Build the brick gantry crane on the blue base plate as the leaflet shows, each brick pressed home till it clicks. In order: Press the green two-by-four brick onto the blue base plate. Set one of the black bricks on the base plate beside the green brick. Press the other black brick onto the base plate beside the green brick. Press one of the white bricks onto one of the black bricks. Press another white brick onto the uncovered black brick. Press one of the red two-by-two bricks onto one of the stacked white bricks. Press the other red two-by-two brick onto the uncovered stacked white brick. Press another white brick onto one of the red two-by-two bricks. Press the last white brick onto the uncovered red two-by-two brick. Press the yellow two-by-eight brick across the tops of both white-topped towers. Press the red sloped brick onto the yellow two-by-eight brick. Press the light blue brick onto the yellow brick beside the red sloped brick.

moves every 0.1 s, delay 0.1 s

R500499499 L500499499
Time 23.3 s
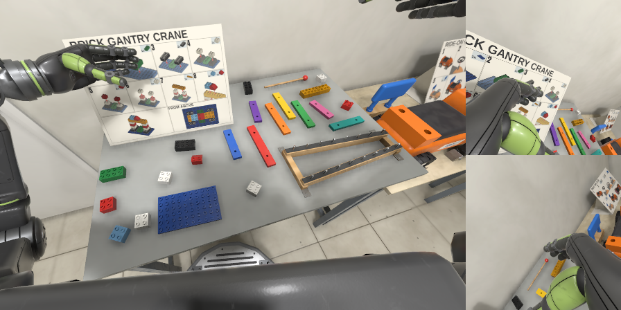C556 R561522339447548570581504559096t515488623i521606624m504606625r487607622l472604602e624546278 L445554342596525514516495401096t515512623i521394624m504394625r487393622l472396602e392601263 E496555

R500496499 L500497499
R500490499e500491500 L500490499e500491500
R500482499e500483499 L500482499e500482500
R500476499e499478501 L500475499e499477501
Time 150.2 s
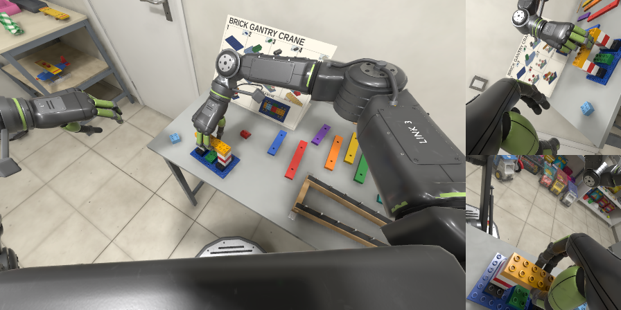C558 R487615334500600500434500425026t515525624i525565625m507566624r490543556l478542550e564556316 L420590329507589546414529457044t515483624i524424625m506423625r490460566l479461559e387602244 E497557

hold
hold
hold
hold
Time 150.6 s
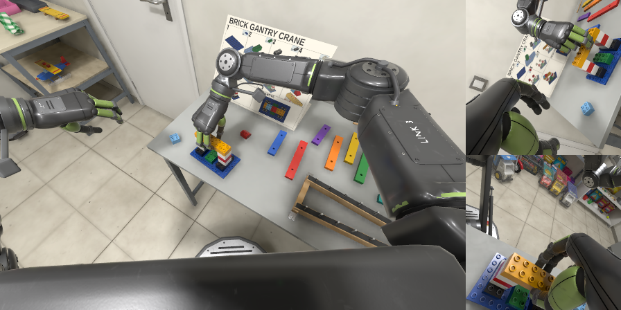C558 R487615334499600500434500425026t515525624i525565625m507566624r490543556l478542550e564556316 L420590329507589546414529457044t515483624i524424625m506423625r490460566l479461559e387602244 E497557

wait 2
R501500499t503521494i498490497m499490496
R501502498t501506499i499497499m500497499
Rt500499500i500501500m500501500
Rt500497500i500503500m500504500
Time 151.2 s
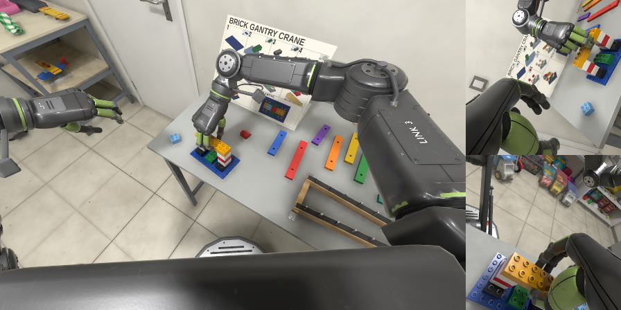C558 R487615333499600500434500425030t515523624i524567625m507567625r490543556l478542550e564556316 L420590329507589546414529457044t515483624i524424625m506423625r490460566l479461559e387602244 E497557

Rt500496500i500506500m500505500
Rt500495500i500508500m500507500r500500503l500499501
Ri500506500r500499504l500499504
R501498499t500499500r500496505l501498507
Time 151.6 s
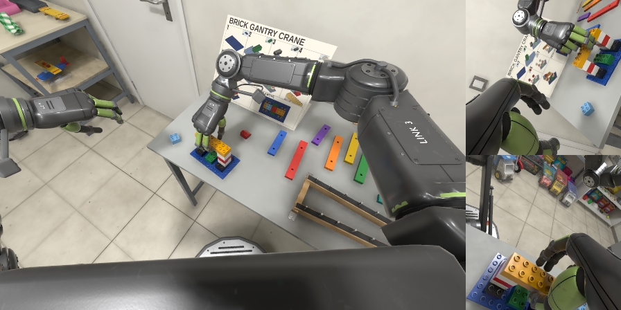C558 R487615333499600500434500425041t515518624i524574625m507574625r490543559l478541552e564556316 L420590329507589546414529457044t515483624i524424625m506423625r490460566l479461559e387602244 E497557

R501492499r500498506
R502485500500502500500t500499500r500500504l500500502
R507483506498510498500t500499500i499501500r500501503l500500502
R513485512496520497500r500500502l501499502
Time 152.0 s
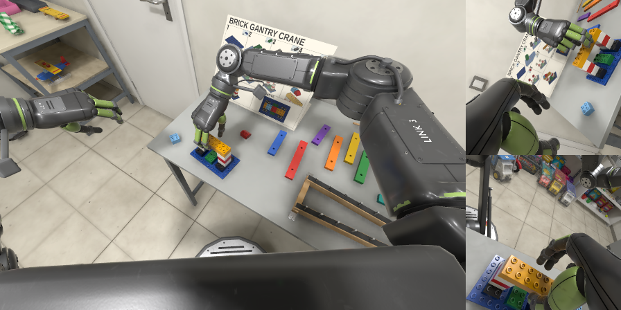C558 R488611335501600499429500429043t515518624i524575625m507575625r490541564l478540557e566554316 L420590329507589546414529457044t515483624i524424625m506423625r490460566l479461559e387602244 E497557

R517492516495527496500l501499502e519492498
R520498518493531496500e522493496
R521501519492533496500
R521504519492533497500
